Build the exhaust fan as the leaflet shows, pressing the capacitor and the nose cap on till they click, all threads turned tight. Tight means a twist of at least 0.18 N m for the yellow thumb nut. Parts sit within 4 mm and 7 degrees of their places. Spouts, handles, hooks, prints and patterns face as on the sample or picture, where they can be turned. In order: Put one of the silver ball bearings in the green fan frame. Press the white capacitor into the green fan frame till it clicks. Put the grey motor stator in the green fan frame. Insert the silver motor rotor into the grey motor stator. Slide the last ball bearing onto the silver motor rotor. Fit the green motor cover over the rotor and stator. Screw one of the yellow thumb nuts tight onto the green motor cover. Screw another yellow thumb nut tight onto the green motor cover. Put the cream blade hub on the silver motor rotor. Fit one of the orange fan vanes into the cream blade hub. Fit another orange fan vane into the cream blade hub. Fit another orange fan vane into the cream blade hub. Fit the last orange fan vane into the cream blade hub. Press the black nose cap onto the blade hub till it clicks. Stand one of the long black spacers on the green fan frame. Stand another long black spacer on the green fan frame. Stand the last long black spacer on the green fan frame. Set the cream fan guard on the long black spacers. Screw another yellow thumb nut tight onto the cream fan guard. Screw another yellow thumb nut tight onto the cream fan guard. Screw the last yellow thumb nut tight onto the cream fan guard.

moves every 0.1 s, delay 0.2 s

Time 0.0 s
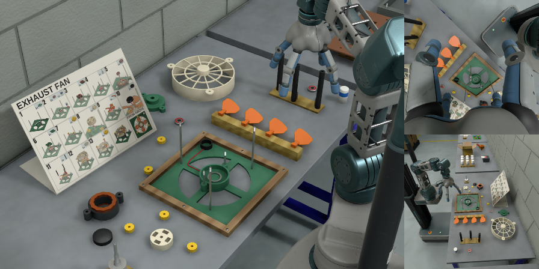C538 R565723596500600500436500423160t500407658i593500658m500593658r407500658e594679534

hold
R500497500
R500490500e500491500
R500482500e500482500
R500477500e500477500
R500476500e500478501
R500479500e500479500
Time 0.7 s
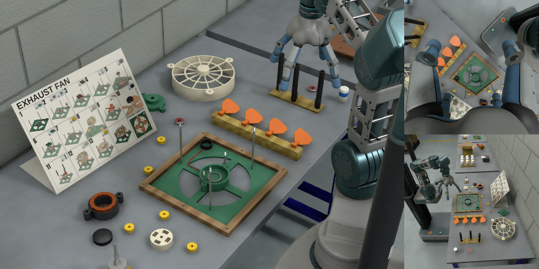C538 R565717596500600500436500423160t500407658i593500658m500593658r407500658e594675534

R500487500e501482499
R500495500
hold
hold
hold
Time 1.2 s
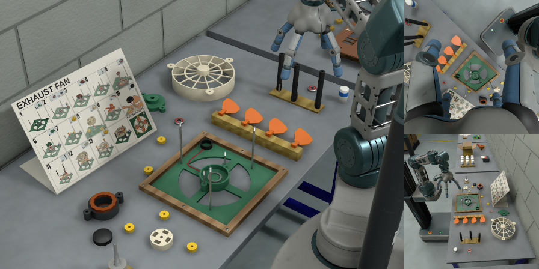C538 R565710596500600500436500423160t500407658i593500658m500593658r407500658e594666534

hold
B500500498
B499500492
B497500481
B495500469
B493500458
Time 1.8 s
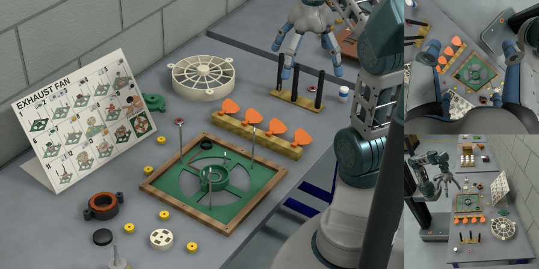C538 R566710597500600500435500424160t500407658i593500658m500593658r407500658e595666533

R501500500 B492500449
B491500442
R501500500 B489501435
B488501430
R501499499 B488501426
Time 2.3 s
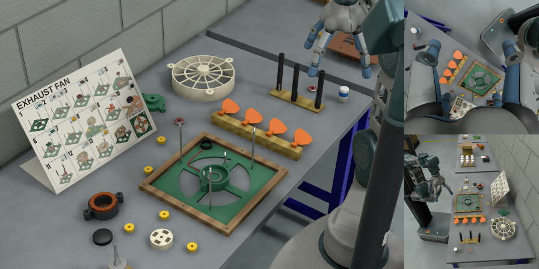C538 R587710597500600500424500435160t500407658i593500658m500593658r407500658e605666530

B488501423
R500500500 B488501422
B487501423
B487501426
B489501429
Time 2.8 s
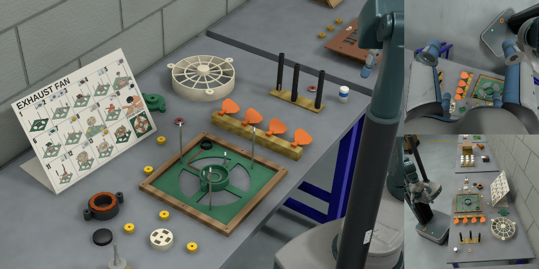C538 R624710589500600500409500459160t500407658i593500658m500593658r407500658e622666520

B490501435
R499500501 B491501442
B492501451
B493501460
R499500501 B495500470
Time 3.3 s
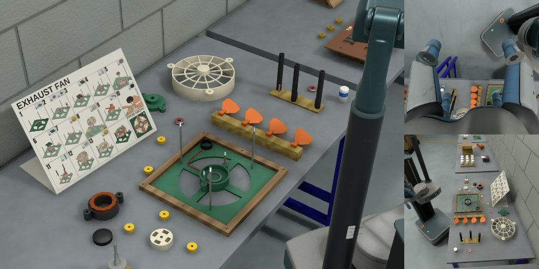C538 R654710572500600500401500484160t500407658i593500658m500593658r407500658e634666506

B497500481
R499500501 B499500491
R499500501 B504500497
B514500496
B527500491
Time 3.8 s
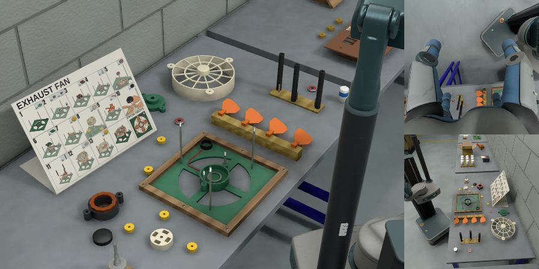C538 R664710564500600500400500495160t500407658i593500658m500593658r407500658e637666501

B538500485
B547499481
B554499479
B559499479
B563499479
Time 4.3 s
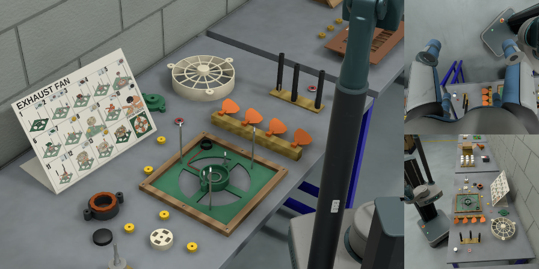C538 R666710578500600500400500498160t500407658i593500658m500593658r407500658e638666515

B564499478
B562499478
B557499480
B551499482
B543499486
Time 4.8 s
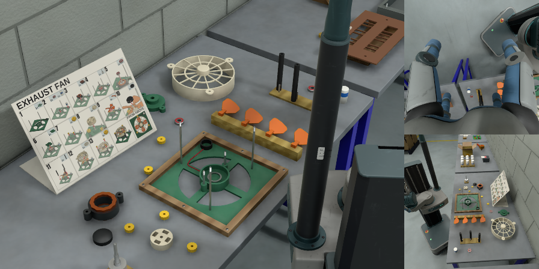C538 R676710609500600500400500507160t500407658i593500658m500593658r407500658e642666552

B533499489
B522500494
B510500498
B502500504
B500500513
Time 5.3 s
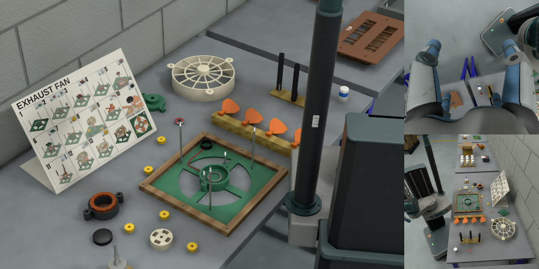C538 R681710624500600500401500512160t500407658i593500658m500593658r407500658e644666565

B501500526
B503500537
R499500501 B504500546
R499500501 B504500554
B504500561
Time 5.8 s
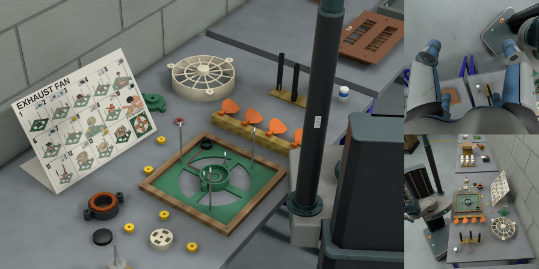C538 R676710630500600500400500505160t500407658i593500658m500593658r407500658e643666569

B505500567
B506500572
B506500576
R499500500 B506500578
B506500578
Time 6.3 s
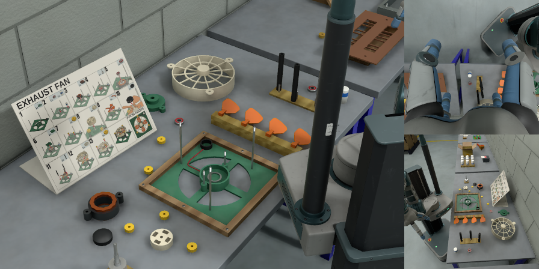C538 R649710649500600500402500478160t500407658i593500658m500593658r407500658e632666583

B507500577
B506500575
B506500571
B505500566
B505500558
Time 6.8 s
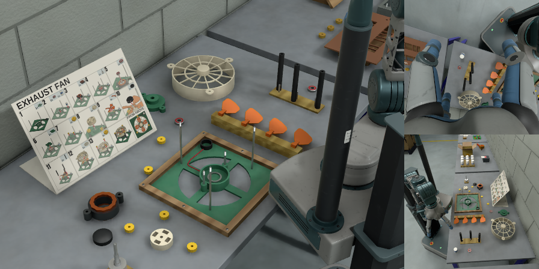C538 R618710661500600500411500453160t500407658i593500658m500593658r407500658e622666592

B504500550
B503500541
R501500500 B502500531
B502500520
R501500500 B501500509
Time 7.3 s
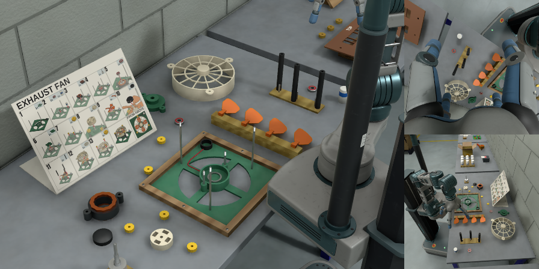C538 R591710664500600500424500435160t500407658i593500658m500593658r407500658e609666597

R501500500
hold
hold
hold
R501510507500503500500t500508500i492500500m500492500r508500500
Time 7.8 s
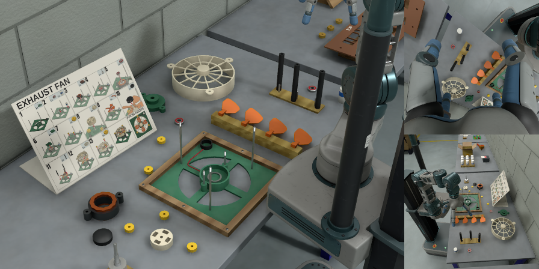C538 R589710663500600500426500433160t500407658i593500658m500593658r407500658e608666597

R502522514500507500500t500512500i488500500m500488500r512500500
R502535520500511500500t500511500i489500500m500489500r511500500
R502542524500513500500t500511499i490500499m500490499r510500499
R503545525500513500500t500511500i489500500m500489500r511500500
R503546526501513500500t500511500i489500500m500489500r511500500
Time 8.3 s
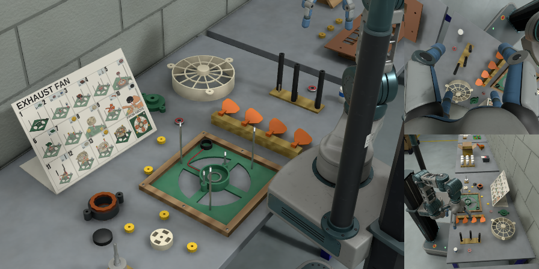C538 R589719669500600500420500440146t500418658i583500658m500583658r417500658e608666600

R503546526501514500500t500512500i489500500m500489500r511500500
R502545526501514500500t500511500i489500500m500489500r511500500
R502546527501514500500t500511500i489500500m500489500r511500500
R503546526501514500500t500512500i489500500m500489500r511500500
R503544525501513500500t500512500i489500500m500489500r511500500
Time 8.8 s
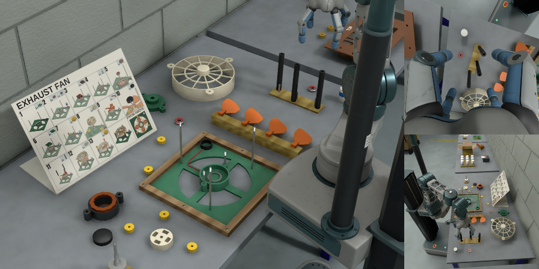C538 R591743682500600499408500462113t500436658i567500658m500567658r433500658e605667613

R502544523501511500500t500512500i488500500m500488500r512500500
R501546516501508500500t500512500i488500500m500488500r512500500
R500549508501504500500t500512500i488500500m500488500r512500500
R500551504501502500500t500513500i487500500m500487500r513500500
R500551503501502500500t500512500i487500500m500487500r513500500
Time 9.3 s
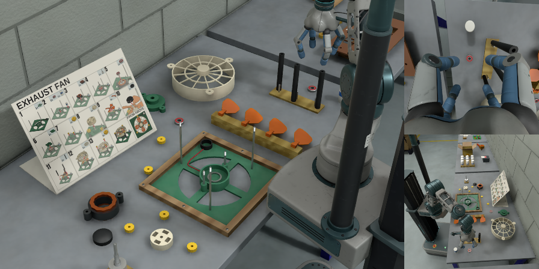C538 R592770695500600499402500483074t500456658i549500658m500549658r451500658e602674632

R500545502t500506500i487500500m500487500r513500500
R500534502501501500500t500504500i494500500m500494500r506500500
R500519501i497500499m500497499r503500499
Rt500506498i493500497m500493497r507500497
Rt500501499i498500499m500498499r502500499
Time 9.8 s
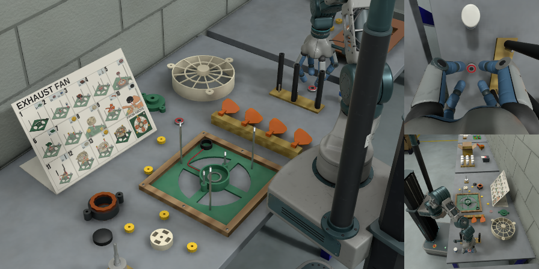C538 R592791696500600500401500485046t500468658i533500658m500533658r467500658e600681641

Rt500504498i493500498m500493498r507500498
R500500500t500506498i489500497m500489497r511500497
Rt500510496i485500494m500485494r515500494
Rt500496502i504500502m500504502r496500502
hold
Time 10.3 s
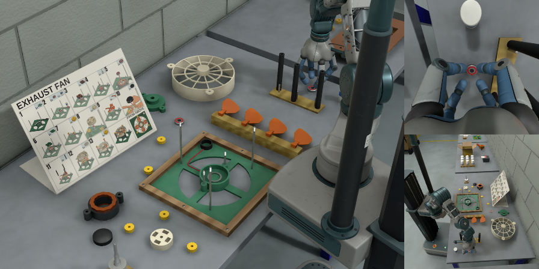C538 R592793696500600500401500485028t500476655i523500655m500523655r477500655e600681641

R500501500
R499507500t500497501
R498513500
R499514501
R500511500
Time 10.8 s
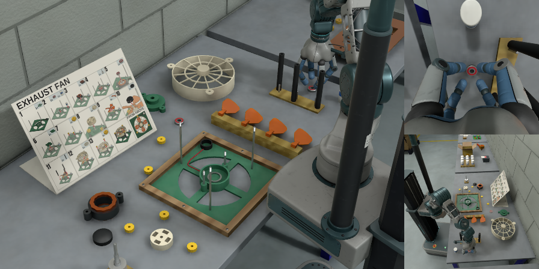C538 R592794696500600500401500485039t500471657i529500657m500529657r471500657e600682642

R500506500
hold
hold
hold
Rt500506500i495500500m500495500r505500500
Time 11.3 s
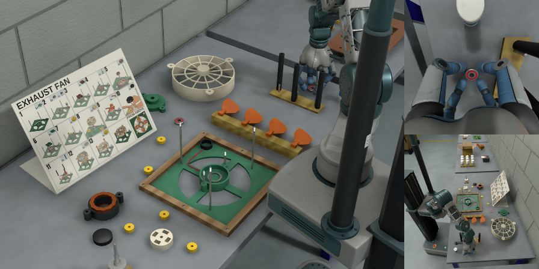C538 R592799696500600500401500485040t500470658i529500657m500529657r471500657e599684644

Rt500512500i489500500m500489500r511500500
Rt500512500i488500500m500488500r512500500
Rt500503500i494500500m500494500r506500500
Rt500503497i495500497m500494496r505500496
Rt500503497m500493495r506500496
Rm500494496r505500497
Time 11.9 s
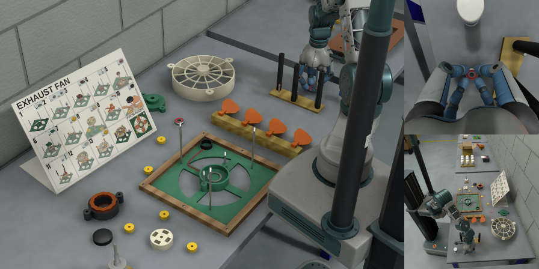C538 R592799696500600500401500485023t500479658i521500658m500522658r479500658e599684644

Rt500504499i495500498m500495498r505500498
Ri495500498m500496499r505500498
Rt500504499i495500498m500495499r505500498
Rt500503499i495500498m500494498r505500498
R500499499t500503499i494500497m500493497r506500497
R498487497t500504498i493500496m500492496r508500496e503494491
R496470494i491500496m500491496r509500496e504487481
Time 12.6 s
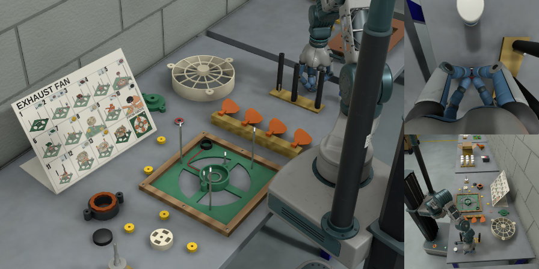C538 R592798696500600500401500485013t500485655i516500655m500516655r484500655e599684644

R494455491t500505497i490500495m500490495r510500495
R491448488t500506497i489500494m500489494r511500494
R488446486t500507496i488500493m500487493r512500493
R487447484t500508496i487500493m500486492r513500493
R485449481i486500492m500485491r514500492
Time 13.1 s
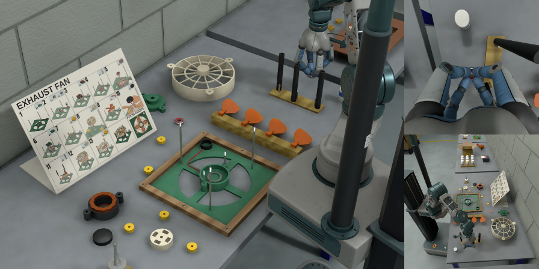C538 R589779692500600501401500485012t500485655i516500655m500516655r484500655e601676633

R482454477t500509495i485500491m500484491r515500491
R477469470i484500491r516500491
R473485464
R469497459
R467502456
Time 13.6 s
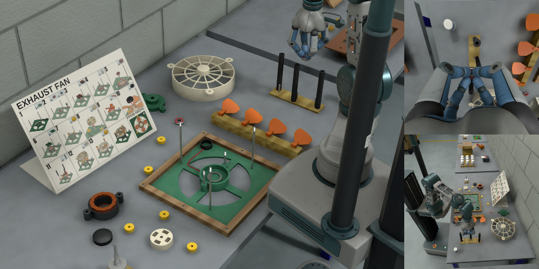C538 R579757679500600501401500485012t500485655i516500655m500516655r484500655e600668616

R465505454
R465506454
R466506454
R466506454e503500489
R465506454
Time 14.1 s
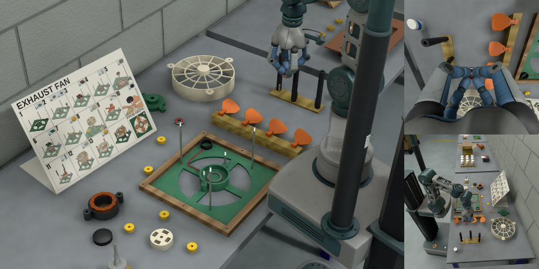C538 R561759655500600501401500485012t500485655i516500655m500516655r484500655e600666602

R465506454
R465506454
R465505455
R465505455e489499510
R465506454e484498514
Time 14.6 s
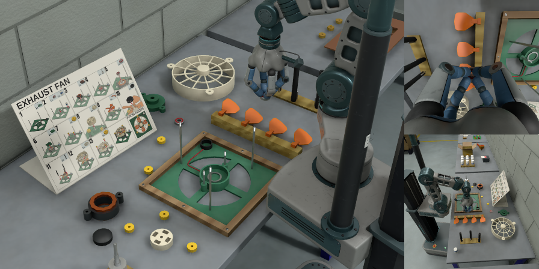C538 R542762629500600501401500485012t500485655i516500655m500516655r484500655e599667597

R466506454
R465506454
R465506454
R466507455
R469515459
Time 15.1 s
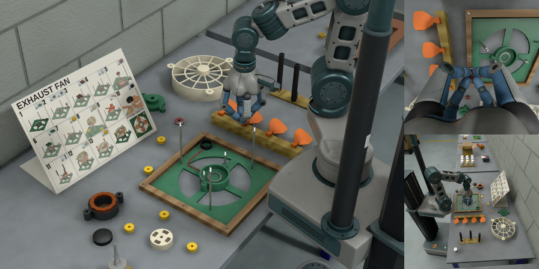C538 R523765604500600501401501485012t500485655i516500655m500516655r484500655e586666602

R473524464
R478536471
R482544477
R487542483
R491533489
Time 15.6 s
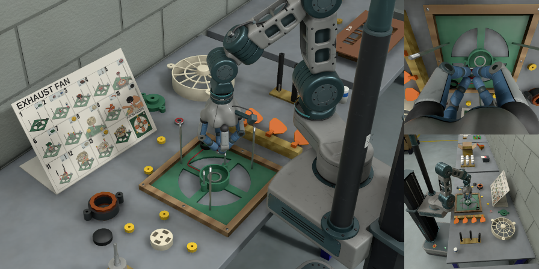C538 R510780586501600500401501485012t500485655i516500655m500516655r484500655e562667597

R496518495
hold
hold
hold
hold
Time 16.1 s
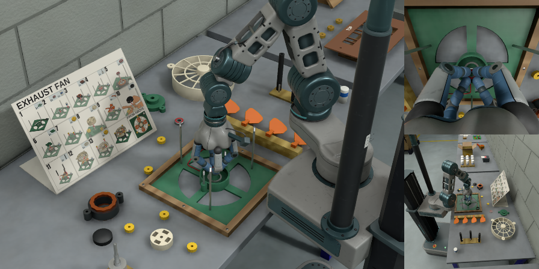C538 R507789583500600500401500485012t500485655i516500655m500516655r484500655e552669594

R500506500t500512493i480500488m500479487r520500488
R500512500t500521486i468500476m500467475r533500476
R500513500t500524483i464500471m500463470r536500471
R500510501r537500471
R501508501i463500471
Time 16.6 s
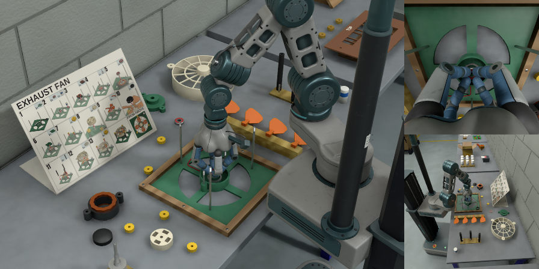C538 R507793583500600500401500485012t500485655i516500655m500516655r484500655e550670593

R501508501e496505500
R500512501e494508500
R500513501e491509499
R501513501
hold
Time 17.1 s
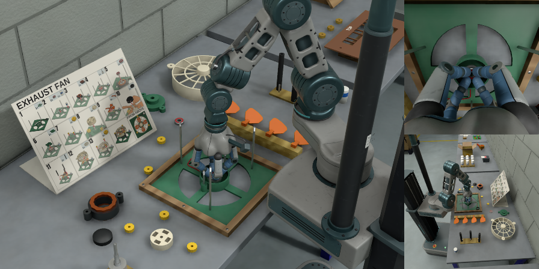C538 R507795583499600500401499485012t500485655i516500655m500516655r485500655e548671593

hold
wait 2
R501506501
R501501501t500524484i464500471m500464471r536500471
R501500501t500516490i473500481m500473481r527500481
Rt500501498i493500495m500493495r506500495
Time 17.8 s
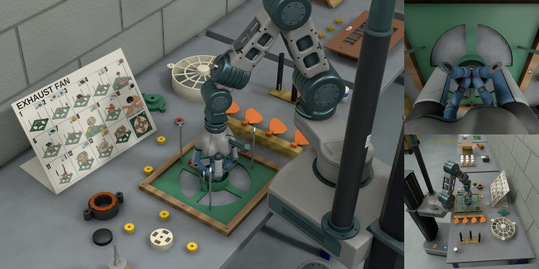C538 R507795583499600500401499485012t500485655i516500655m500516655r485500655e549671593

Rt500490502i509500502m500509502r490500502
Rt500487503i512500503m500512503r487500503
Rt500488504i514500504m500514504r486500504
Rt500495501r493500502
R500498500t500499501i503500501m500502501r499500501
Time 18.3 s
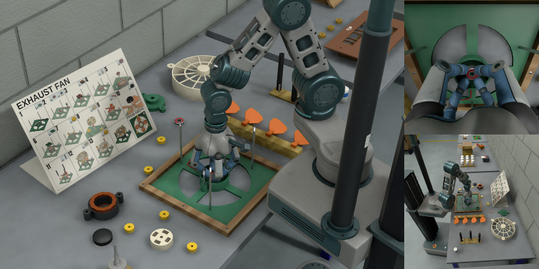C538 R508795583500600500401500485029t500475657i523500656m500523656r476500656e549671593

R501489501i499500500m500499500
R502478502t500498500i501500499m500501499r498500500
R506466506
R511457510m500502500
R516452514t500499500i501500500
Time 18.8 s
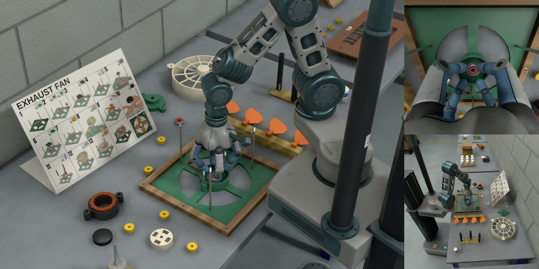C538 R508788584500600500401500485038t500472658i528500657m500528657r472500657e553670594

R518451516r499500500
R521453518
R524458521
R528469525
R531481529
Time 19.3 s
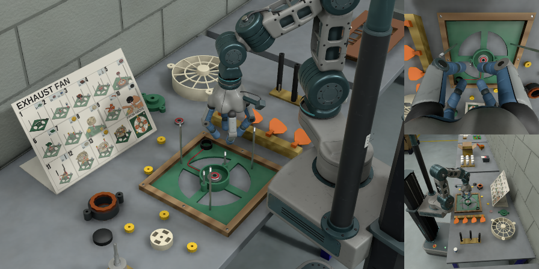C538 R517764592499600500401499485040t500471657i530500657m500530658r470500657e579666601

R536490533
R539495535
R541499536
R541501537
R541502537e526499487
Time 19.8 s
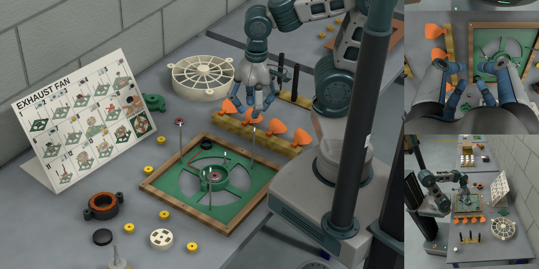C538 R538756611499600500401499485040t500471657i530500657m500530658r470500657e606668600

R541502537e520497487
R541501537
R540501537
R540501536
R541501537
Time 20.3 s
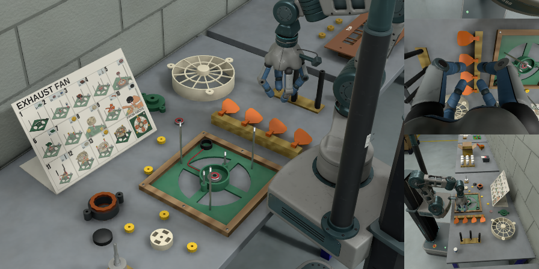C538 R558757628500600499401499485040t500471657i530500657m500530658r470500657e615667593

R541502537
R540502537
R540501537
R540501537
R540501538
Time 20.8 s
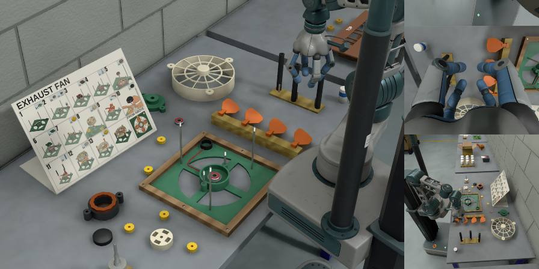C538 R579757648499600499401499485040t500471657i530500657m500530658r470500657e615666591

R540502538
R539503537
R537506535
R531518530
R524531524
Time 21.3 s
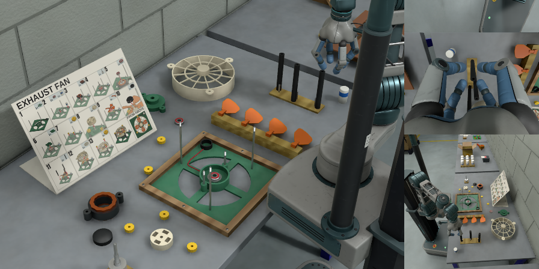C538 R603759669499600499401499485040t500471657i530500657m500530658r470500657e615666604

R518542519
R515547515e505514532
R512543512
R508532509
R503517505
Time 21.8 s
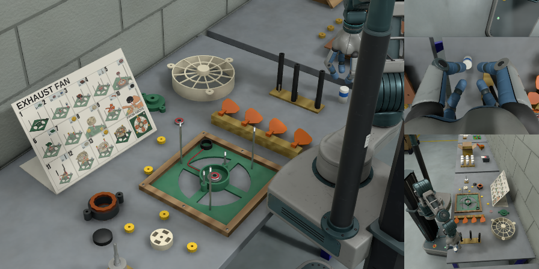C538 R614779678500600499401499485040t500471657i530500657m500530658r470500657e617672620

R499506502
R499501500
hold
hold
hold
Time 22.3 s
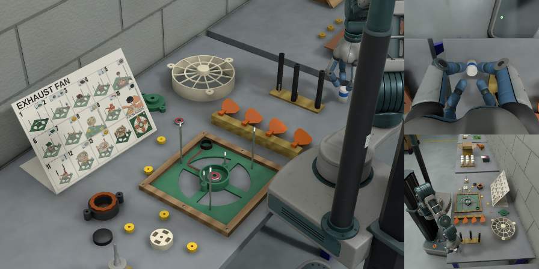C538 R615784680500600500401500485040t500471657i530500657m500530658r470500657e617674623

R499507500
R499514500
R499515501
R500512500
R500507500
hold
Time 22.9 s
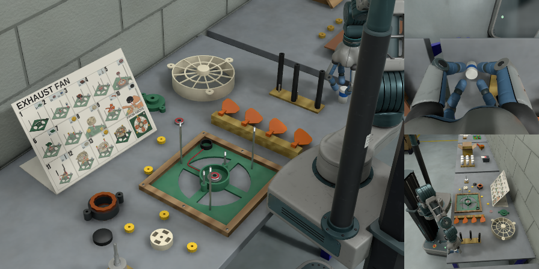C538 R614788680500600500401500485040t500471657i530500657m500530658r470500657e617675626

hold
hold
Rt500511500i489500500m500488500r512500500
hold
Rt500510500i489500500m500492500r511500500
Rt500506497i491500496m500490495r509500496
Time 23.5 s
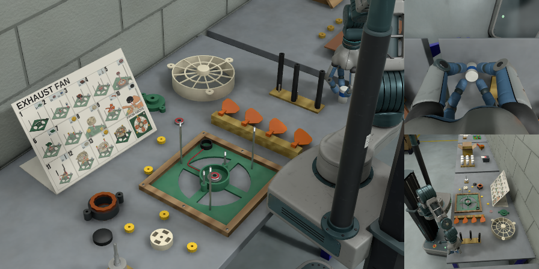C538 R614790680500600500401500485026t500478658i523500658m500523658r477500658e617676627

Rt500514491i478500486m500476485r522500486
Rt500521486i468500478m500466477r532500478
Ri468500479r532500478
Rt500521488i468500479m500466478r532500479
hold
